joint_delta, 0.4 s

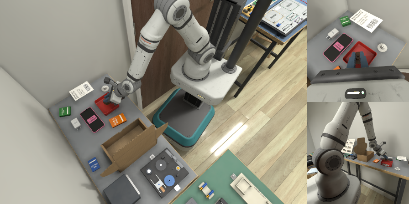R joints 21 28 127 67 -28 146, 527 -277 933, 35 -59 -73, -86 -52 0, 13. Torso joints 511. Camera 785 235 1819, -39 -30 -87, -60 80 0

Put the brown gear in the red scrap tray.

R513573488389470619487
